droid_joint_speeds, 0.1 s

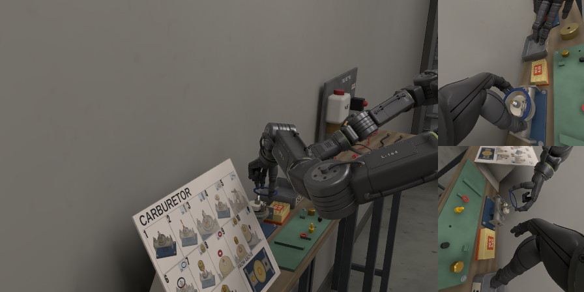R joints 84 64 -109 123 27 -34 28, 505 -181 133, 44 -13 -89, 53 84 14, 81, tips 12 -11 103, 20 89 104, 5 89 105, -9 34 55, -18 33 50. L joints 60 24 -66 87 58 -61 8, 575 6 128, 0 -2 -100, -67 74 -1, 61, tips 13 -4 105, 19 -78 106, 6 -77 105, -8 -34 51, -18 -34 46. Torso joints 856. Base. Camera 95 1419 661, 39 -88 -27, -91 -42 5

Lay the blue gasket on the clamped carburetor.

[0.00, 0.00, 0.00, 0.00, 0.00, 0.00, 0.00, 0.00, 0.000, 0.000, 0.000, 0.000, 0.000, 0.000, 0.000, 0.000, 0.000, 0.000, 0.000, 0.000, 0.000, 0.000, 0.000, -0.01, -0.12, -0.08, -0.26, -0.03, 0.15, -0.01, 0.43, 0.000, 0.000, 0.000, 0.000, 0.000, 0.000, 0.000, 0.000, 0.000, 0.000, 0.000, 0.000, 0.000, 0.000, 0.000, 0.000, 0.000, 0.000, 0.00]
